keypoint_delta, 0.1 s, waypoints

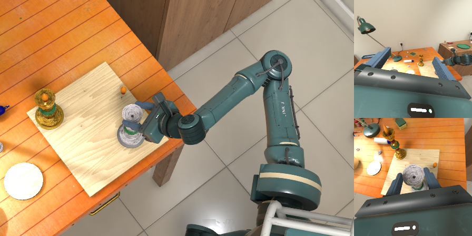R 58 1502 565, -67 63 40, 52 0 86, 55. L 1 1193 133, -51 7 86, 83 29 47, 110. Base. Camera 1687, 11 93 35, 99 -12 0

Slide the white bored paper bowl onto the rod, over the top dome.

R504504498502500502496500495 L500500500 B500500500
